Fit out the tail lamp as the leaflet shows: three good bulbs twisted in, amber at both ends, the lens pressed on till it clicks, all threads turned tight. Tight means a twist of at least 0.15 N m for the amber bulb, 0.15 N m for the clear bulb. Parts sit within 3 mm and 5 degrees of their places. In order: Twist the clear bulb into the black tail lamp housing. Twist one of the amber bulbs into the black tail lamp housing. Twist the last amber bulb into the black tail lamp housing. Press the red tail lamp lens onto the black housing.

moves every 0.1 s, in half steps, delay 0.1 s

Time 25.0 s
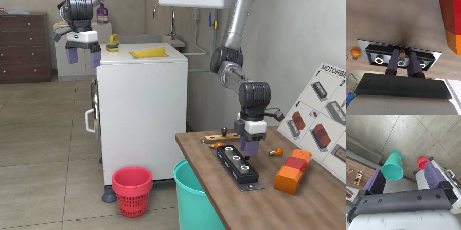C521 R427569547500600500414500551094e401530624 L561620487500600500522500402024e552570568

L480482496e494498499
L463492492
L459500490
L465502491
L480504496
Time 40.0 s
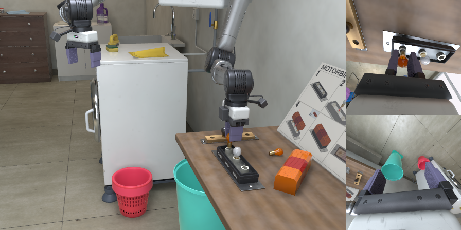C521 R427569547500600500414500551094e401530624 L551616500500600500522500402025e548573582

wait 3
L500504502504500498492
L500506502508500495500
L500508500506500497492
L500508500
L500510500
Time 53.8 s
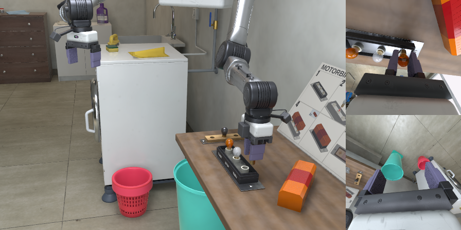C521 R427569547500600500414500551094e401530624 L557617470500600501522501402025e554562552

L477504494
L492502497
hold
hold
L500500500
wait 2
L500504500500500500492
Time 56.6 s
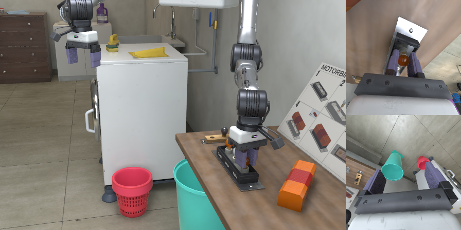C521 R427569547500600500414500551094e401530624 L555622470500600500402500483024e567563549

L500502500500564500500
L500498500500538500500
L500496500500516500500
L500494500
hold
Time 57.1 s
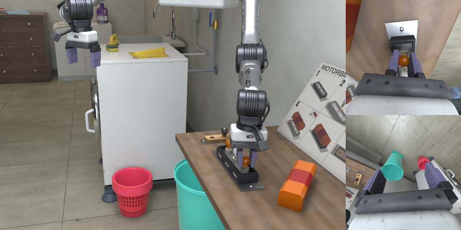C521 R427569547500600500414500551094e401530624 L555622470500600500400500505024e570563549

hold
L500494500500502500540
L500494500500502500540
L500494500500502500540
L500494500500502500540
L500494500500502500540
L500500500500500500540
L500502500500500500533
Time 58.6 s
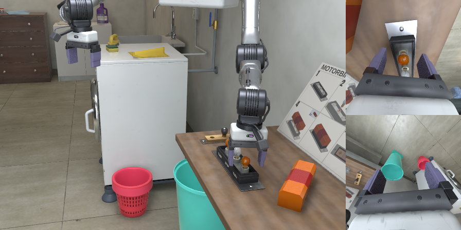C521 R427569547500600500414500551094e401530624 L555621470500600500400500506074e570563549

L502470500500502500500
L508466497498506500500
L523472490496512500500
L544484478492520501500
L563494468488526501500
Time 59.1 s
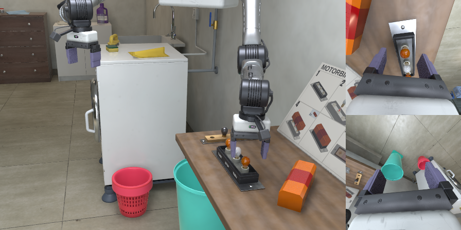C521 R427569547500600500414500551094e401530624 L558614468500600498401500512074e574563549

L573498463486528503500
L577500460488528503500
L579500460488530505500
L573500463488530505500
L565504468488528505500
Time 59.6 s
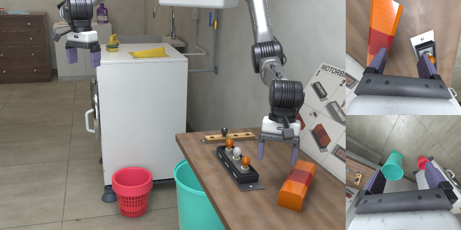C521 R427569547500600500414500551094e401530624 L578614458494599487408500538074e587559544

L550510475488524505500
L534514483490520505500
L517516490494512503500
L506510495
L500506500
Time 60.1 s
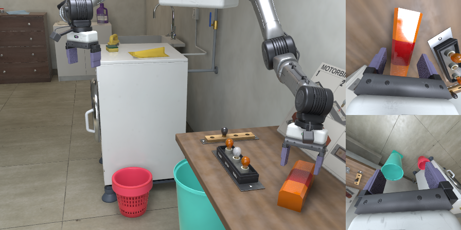C521 R427569547500600500414500551094e401530624 L588617453488598481416500554074e591555541

hold
hold
hold
L500508502500498500500
L502518504502496500500
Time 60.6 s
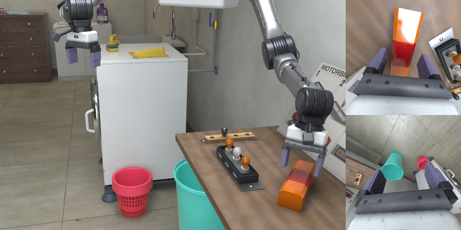C521 R427569547500600500414500551094e401530624 L588618453488598481415500553074e591555542

L502532504
L500542500500498500500
L498548500
L500544500
L500532500
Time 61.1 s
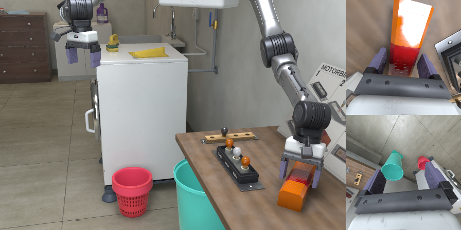C521 R427569547500600500414500551094e401530624 L588630454489598482414500552074e588552537

L500520500
hold
hold
hold
L502484500
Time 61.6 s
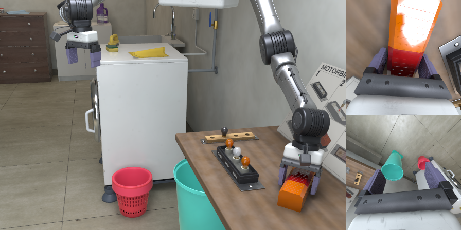C521 R427569547500600500414500551094e401530624 L588631454489598482414500552074e587550535

L500466500
L500448500
L496442500
L494452499
L492470499
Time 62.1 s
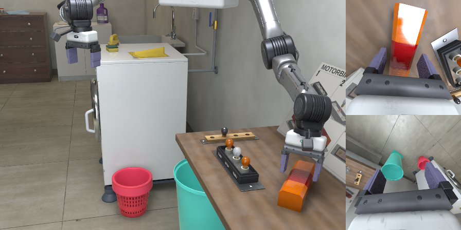C521 R427569547500600500414500551094e401530624 L587618453489598481414500552074e591555542

L494486499
L496496498
L498500498
hold
hold
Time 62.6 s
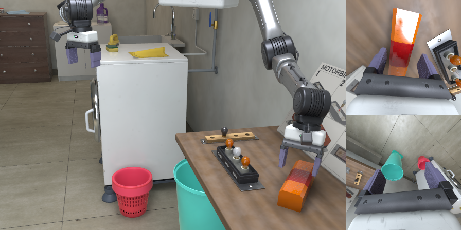C521 R427569547500600500414500551094e401530624 L586617453489598482414500552074e591555542

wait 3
L504506502
L510516503
L508532503
L504544502
L500548500
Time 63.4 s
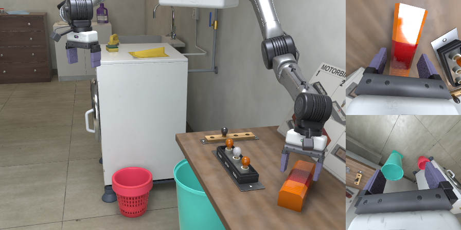C521 R427569547500600500414500551094e401530624 L588624454489598482414500552074e590554540

L500544498
L500532498
L500520500
hold
hold
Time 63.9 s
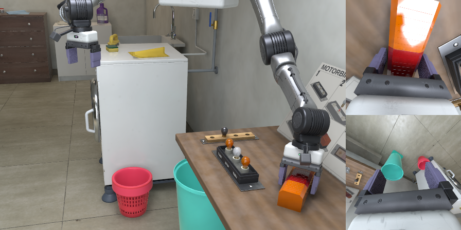C521 R427569547500600500414500551094e401530624 L588631454489598482414500552074e588550535

L500500500
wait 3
L500500500500500500460
L500500500500500500460
L500500500500500500460
L500500500500500500460
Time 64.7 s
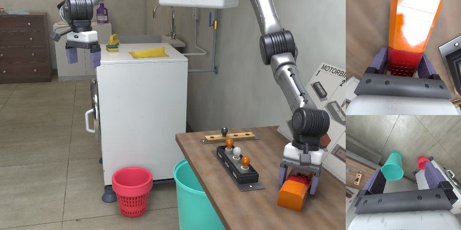C521 R427569547500600500414500551094e401530624 L588631454489598482414500552062e588550535

L500500500500500500460
L500500500500500500490
L500492500500500500490
L500476498500500500490
L498452500500498500500
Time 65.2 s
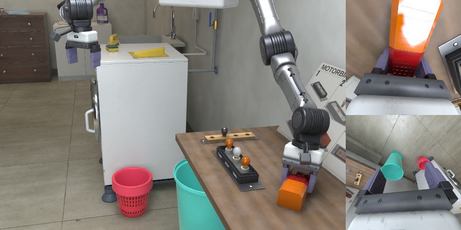C521 R427569547500600500414500551094e401530624 L588628453489598482414500551058e588552537

L494426505500492500500
L481422516500484500500
L463434530500474500500
L446456545500468500500
L435476555500466500500
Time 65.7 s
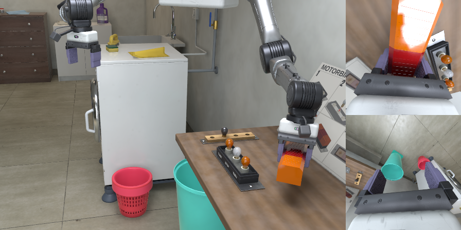C521 R427569547500600500414500551094e401530624 L581612459493598479407500536058e590562550

L429490559500464500500
L426498561500464502500
L426500561500464502500
L429502559502464500500
L435500553502466500500
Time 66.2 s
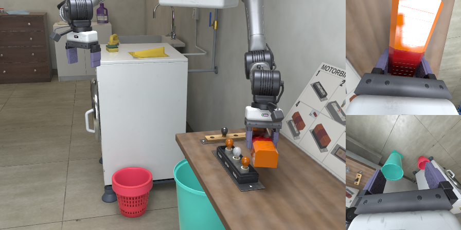C521 R427569547500600500414500551094e401530624 L562610476499598478400500503058e578572566

L444500546500466500500
L459500534500468500500
L472500523500476500500
L485498511500486500500
L496500504500494500500
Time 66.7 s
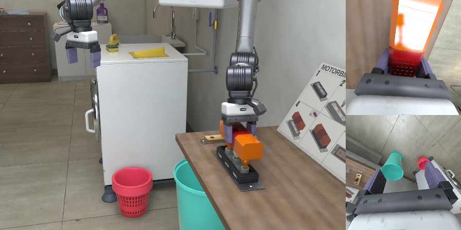C521 R427569547500600500414500551094e401530624 L552610484505598479402500479058e568575573

hold
hold
hold
L498508500
L498518500
L500532500
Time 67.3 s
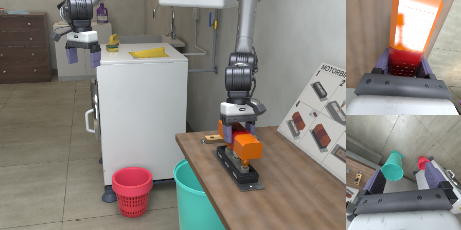C521 R427569547500600500414500551094e401530624 L552612484504598479402500478058e568575573

L500540500
L500538500
L500530500
L500520500
L500514500
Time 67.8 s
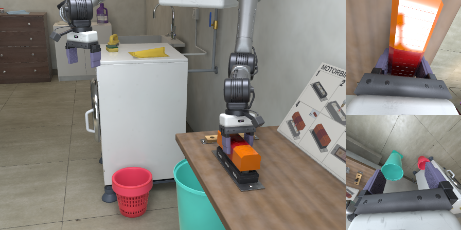C521 R427569547500600500414500551094e401530624 L552621484504598479402500478058e568575574

L500510500
L500508500
L500506500
L500504500
L500502500
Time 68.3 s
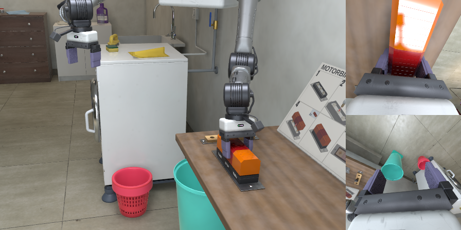C521 R427569547500600500414500551094e401530624 L552623484504598479402500478058e568575573

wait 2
L500508500
L500512500
L500518500500500500500
L500524500
L500526500
hold
L498516500
L498506500
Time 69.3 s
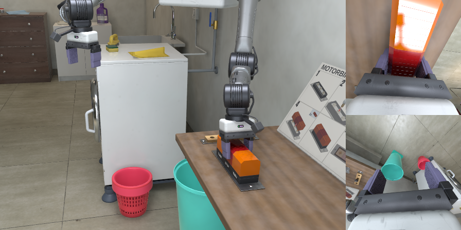C521 R427569547500600500414500551094e401530624 L552624484505598479402500478058e568575573

L498500500
L498496500
L498494498
hold
hold
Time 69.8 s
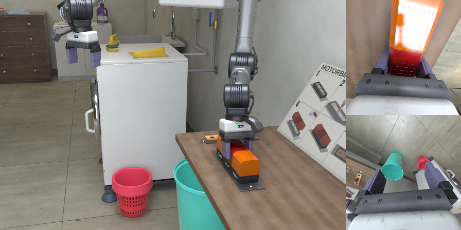C521 R427569547500600500414500551094e401530624 L552624484505598479402500478058e568575573

hold
L498494500500500500521
hold
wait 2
L500498500
hold
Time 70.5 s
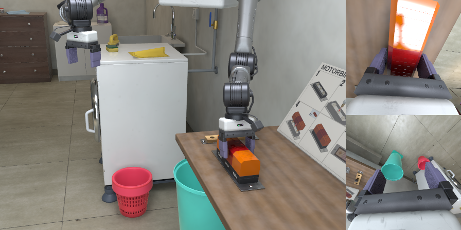C521 R427569547500600500414500551094e401529624 L552623484505598479402500478079e568575573

hold
hold
L500492500
L500474500
L500448500
L500422500
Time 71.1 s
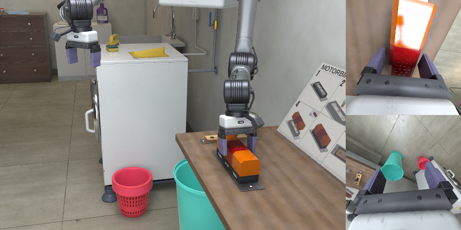C521 R427569547500600500414500551094e401530624 L552617484505598479402500478079e568575573

L500410500
L500412498
L500428498
L500450500
L500472500
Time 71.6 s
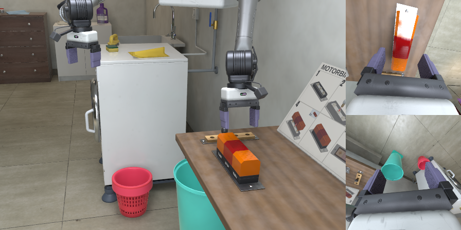C521 R427569547500600500414500551094e401530624 L552597484504598479402500478079e567574571

L500488500
hold
hold
hold
hold
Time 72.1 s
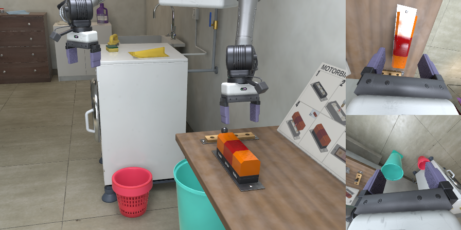C521 R427569547500600500414500551094e401530624 L552596484505598479402500478079e567573570

hold
hold
hold
hold
hold
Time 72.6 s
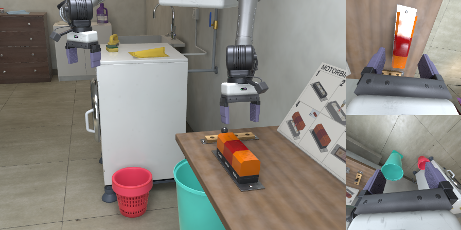C521 R427569547500600500414500551094e401530624 L552596484505598479402500478079e567573570

done
